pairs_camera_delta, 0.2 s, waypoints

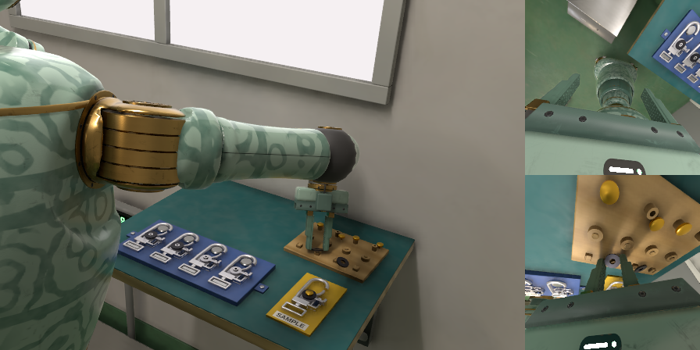R 119 150 1115, -8 100 3, 100 8 5, 26. L -440 -16 987, -6 91 42, 98 14 -16, 110. Camera 629, 6 -90 -42

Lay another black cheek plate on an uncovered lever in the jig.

R: position x=-1 y=-11 z=-5 rotation rx=+0.1 ry=+0.0 rz=+0.1 grip=-4 | L: position x=+0 y=+0 z=+0
